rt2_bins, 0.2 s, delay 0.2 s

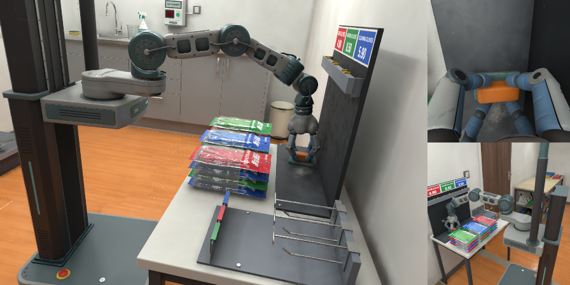R 769 80 37, 14 0 -99, 62 -78 9, 41, tips 0 -30 157, 30 0 157, 0 30 157, -30 0 157. Base. Camera 525 -979 489, -8 92 -38, 99 11 7

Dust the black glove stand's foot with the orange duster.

0 126 104 128 128 128 128 214 128 128 128 128 128 128 128 128 128 128 128 128 128 128 128
